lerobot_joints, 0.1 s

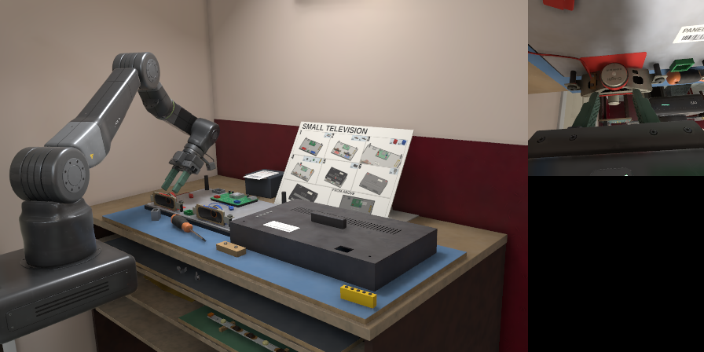R joints -28 69 44 20 107 27, 537 271 91, -71 0 -71, 0 -100 0, 49. Torso joints 461. Base. Camera -351 -1060 482, 68 70 -23, 71 -71 -4
{"j1.pos": -28.2, "j2.pos": 69.2, "j3.pos": 44.4, "j4.pos": 20.4, "j5.pos": 106.8, "j6.pos": 27.0, "grip.pos": 44, "t1.pos": 461.1, "forward.pos": 0.0, "left.pos": 0.0, "turn_left.pos": 0.0}

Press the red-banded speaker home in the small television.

{"j1.pos": -27.8, "j2.pos": 71.9, "j3.pos": 41.1, "j4.pos": 20.0, "j5.pos": 107.1, "j6.pos": 26.7, "grip.pos": 44, "t1.pos": 461.8, "forward.pos": -0.2, "left.pos": -0.2, "turn_left.pos": 0.0}
